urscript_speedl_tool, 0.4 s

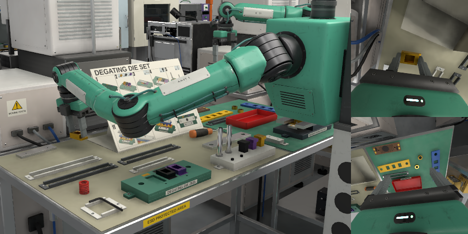R 222 278 2002, 1 100 -1, 72 0 69, 110. L -330 465 1474, 10 99 13, 82 0 -58, 48. Base. Camera 522, 0 27 96, 100 -1 0

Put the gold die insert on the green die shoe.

speedl(in_tool([-0.001, -0.001, -0.001, 0.00, 0.00, 0.00]), a=5) # right
rq_move(0) # right
speedl(in_tool([-0.098, 0.208, -0.056, -0.03, 0.01, 0.09]), a=5) # left
rq_move(168) # left
set_base([0.000, 0.000, 0.000])
